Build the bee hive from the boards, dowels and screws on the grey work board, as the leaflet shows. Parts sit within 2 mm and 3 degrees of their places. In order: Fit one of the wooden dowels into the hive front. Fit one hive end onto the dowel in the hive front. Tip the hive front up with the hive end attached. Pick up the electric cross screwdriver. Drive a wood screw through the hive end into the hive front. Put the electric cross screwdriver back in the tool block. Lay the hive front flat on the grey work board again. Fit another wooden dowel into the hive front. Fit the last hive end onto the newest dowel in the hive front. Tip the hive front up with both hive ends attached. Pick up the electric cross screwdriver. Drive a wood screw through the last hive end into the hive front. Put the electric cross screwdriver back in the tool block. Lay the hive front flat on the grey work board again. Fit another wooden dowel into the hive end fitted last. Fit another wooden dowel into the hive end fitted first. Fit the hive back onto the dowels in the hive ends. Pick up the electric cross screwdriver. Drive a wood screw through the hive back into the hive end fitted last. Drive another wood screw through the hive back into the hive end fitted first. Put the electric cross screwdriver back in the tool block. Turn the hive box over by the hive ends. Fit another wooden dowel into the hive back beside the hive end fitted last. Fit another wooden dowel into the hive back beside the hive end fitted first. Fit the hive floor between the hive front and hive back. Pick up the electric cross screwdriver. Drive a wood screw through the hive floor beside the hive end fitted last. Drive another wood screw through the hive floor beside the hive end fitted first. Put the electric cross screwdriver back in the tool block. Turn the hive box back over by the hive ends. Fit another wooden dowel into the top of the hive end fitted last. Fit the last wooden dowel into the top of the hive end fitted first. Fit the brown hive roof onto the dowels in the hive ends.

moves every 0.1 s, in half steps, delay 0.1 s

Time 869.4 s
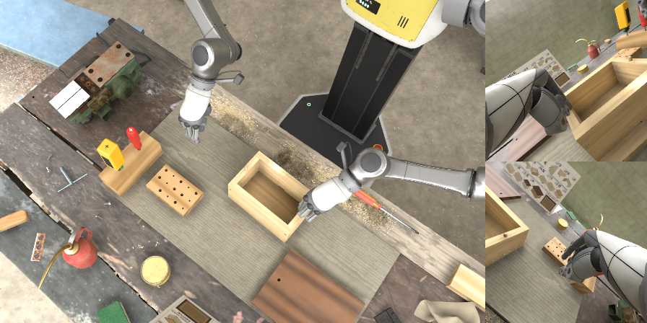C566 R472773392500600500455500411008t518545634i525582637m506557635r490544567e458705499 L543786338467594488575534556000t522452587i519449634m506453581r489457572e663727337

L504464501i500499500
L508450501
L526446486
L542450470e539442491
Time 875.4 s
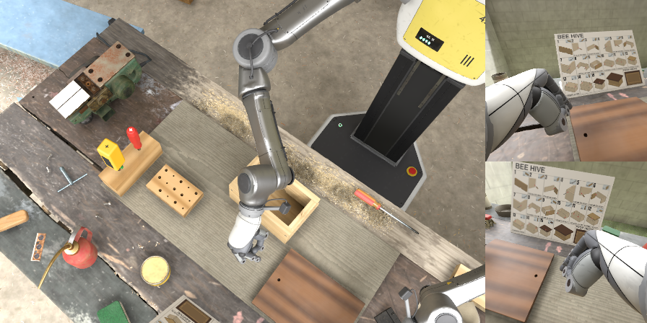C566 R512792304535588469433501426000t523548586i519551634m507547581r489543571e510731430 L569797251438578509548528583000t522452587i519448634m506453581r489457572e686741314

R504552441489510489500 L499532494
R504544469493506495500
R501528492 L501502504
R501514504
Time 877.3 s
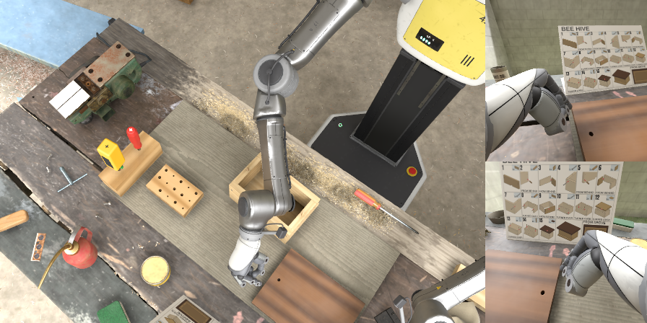C566 R513805293539584462428502430000t523548586i519551634m507547581r489543571e526740415 L569805249436576508545529584000t522452587i519448634m506453581r489457572e677749320

R503520504 L500518502
R503516504 L502516502
R503514504 L501516504
R503516506 L501516504
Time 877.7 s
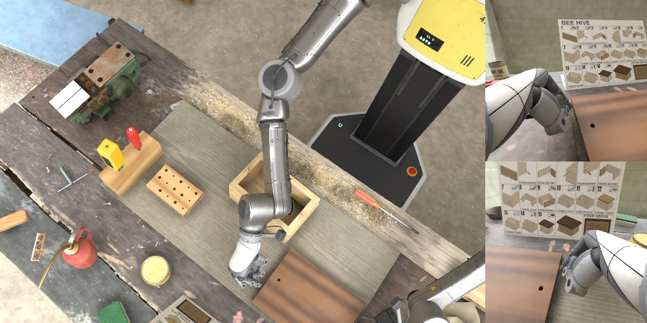C566 R513810292539583462429502430000t523548586i519551634m507547581r489543571e528742414 L569810249436576508545529584000t522452587i519448634m506453581r489457572e674751322

R501516504 L501514504
R508508499 L493508509
R515500494 L487500512
R515498494i500501500 L488496514
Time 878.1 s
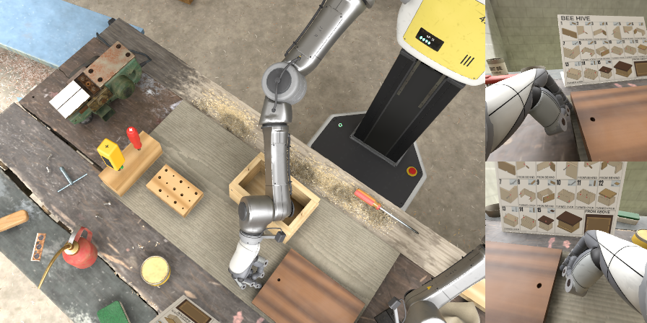C566 R513812292539583462429502430000t523548586i519551634m507547581r489543571e530743413 L568813249436576508545529584000t522452587i519448634m506453581r489457572e672753323

R517498494 L486496516i499496502
R519498493498500498500 L484496516
R519498491i499503501 L482496516
R519498493
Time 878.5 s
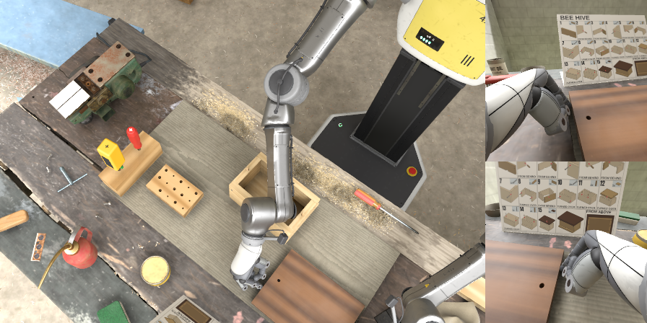C566 R514813291539584461428501431000t523548587i519551634m507547581r489543571e531743412 L568813250436577507544529585000t522452587i518443636m506453581r489457572e672753324

Li501505499
Li501507498
Li501509498
R519494493e508490485 L486492516i502510497
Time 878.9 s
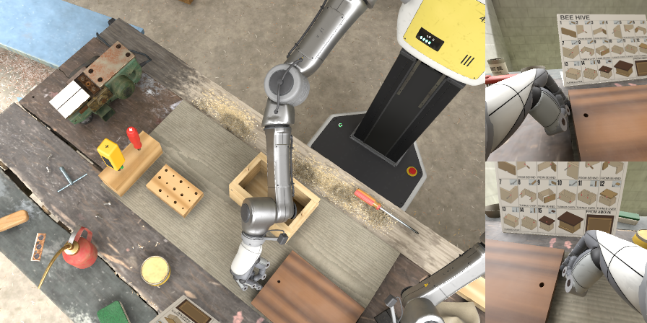C566 R514812291539584461428501431000t523548586i519552635m507547581r489543571e531743412 L567813250437577507544529585000t522452587i517440637m506453581r489457572e671753324

R522472495 L486470518i502511497
R522446497i500501500 L487444522i503515495
R525422503 L491420527i503515495
R529410508 L496410531i502512496
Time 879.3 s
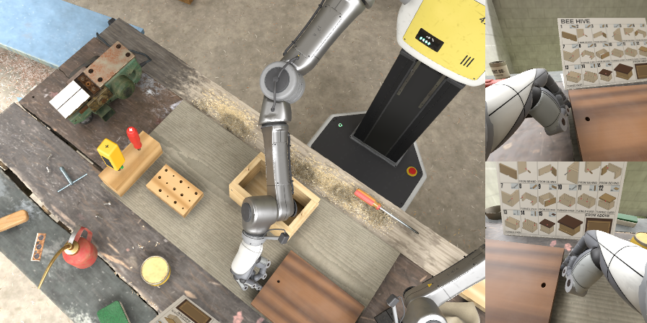C566 R514806291538584461427501431000t523548586i518555635m507547581r489543571e525741416 L568806250437577506544529585000t522452587i518445635m506453581r489457572e680749319

R536406511i500499500e462468519 L501408536i502511496
R539412517 L505414542
R543422523i500499500 L510424547i501507497e545450474
R548432526i501494498 L515434553i501507497
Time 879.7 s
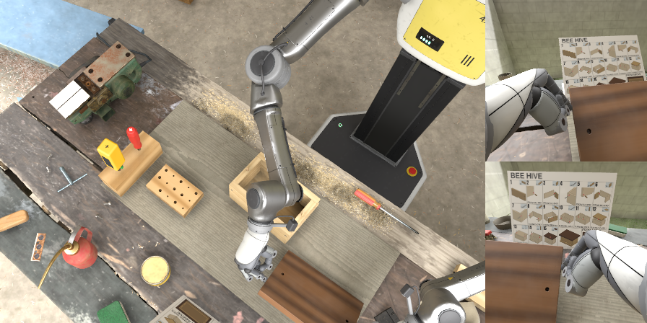C566 R518788296537584461427501432000t523548586i517558636m507547581r489543571e516736424 L572788255437577506544529585000t522453587i519452633m506453581r489457572e693738313

R551444532i501494498 L517446556
R551450534 L519452556
R546440526i501491497 L512440549i501505498
R535424518i502489497e478462503 L503426540
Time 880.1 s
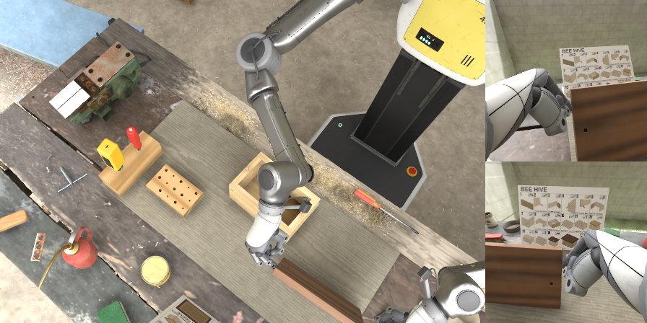C566 R525776304537584461427501432000t523548586i517561637m507547581r489543571e511734431 L579776263437577506544529585000t522453587i519453633m506453581r489457572e705730312

R514418518i502486496 L483422539i501504498
R495424525i503485495 L464426545i501503499e481452476
R477448537i503485496 L445450558e465476482
R466472549i502486496 L430472570i500502499e448504489
